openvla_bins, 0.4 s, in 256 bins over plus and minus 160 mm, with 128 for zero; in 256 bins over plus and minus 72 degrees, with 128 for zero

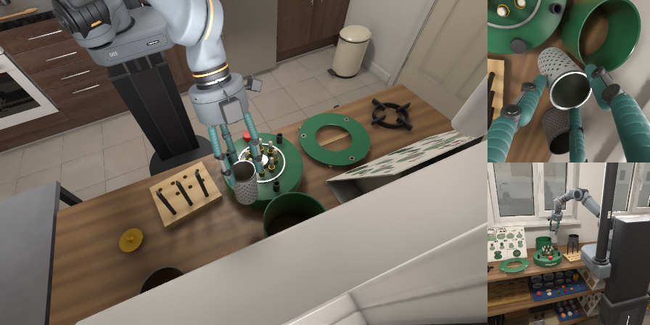R -4 14 532, 24 79 57, 96 -13 -23, 59. Base. Camera 687, -9 -57 -82

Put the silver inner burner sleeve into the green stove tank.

148 56 149 128 131 132 104 128 128 128
